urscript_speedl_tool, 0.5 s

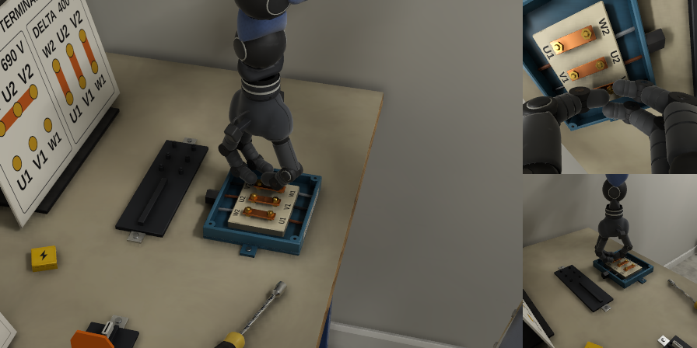R 17 885 1151, 3 100 3, -77 1 63, 0, tips 0 -12 159, 15 13 161, -15 2 156. Base. Camera 1718, 1 60 80, 100 -2 0

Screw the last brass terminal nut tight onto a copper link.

speedl(in_tool([0.004, 0.012, -0.005, -0.07, -0.01, -1.69]), a=5)
rq_move(245)
set_thumb([0.000, -0.005, -0.001])
set_index([0.000, 0.002, -0.001])
set_middle([0.000, 0.019, 0.005])
set_base([0.000, 0.000, 0.000])
